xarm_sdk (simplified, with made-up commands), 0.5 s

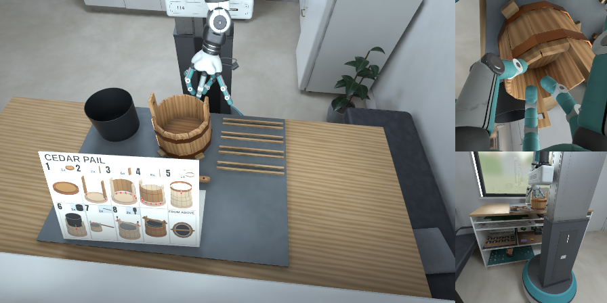R 445 36 1011, 30 -27 -91, 71 -58 40, 28, tips 0 -22 147, 111 -36 131, 13 18 147, -13 18 147, -110 -36 132. Base. Camera 1164 150 1704, -56 -1 -83, -3 100 2
arm.set_servo_cartesian([445.1, 36.3, 1011.2, 156.1, 0.7, 50.3])
arm.set_gripper_position(151)
arm.move_thumb(0.0, -22.1, 146.5)
arm.move_index(111.4, -36.2, 130.6)
arm.move_middle(12.9, 17.6, 146.9)
arm.move_ring(-13.0, 18.0, 146.6)
arm.move_little(-110.3, -35.7, 131.6)
base.move(0.0, 0.0, 0.0)

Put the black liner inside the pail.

arm.set_servo_cartesian([450.6, -18.9, 1060.2, 161.6, 2.8, 57.8])
arm.set_gripper_position(152)
arm.move_thumb(0.0, -21.4, 146.8)
arm.move_index(112.2, -36.6, 129.8)
arm.move_middle(13.0, 17.5, 146.9)
arm.move_ring(-13.1, 18.6, 146.7)
arm.move_little(-112.9, -36.4, 128.9)
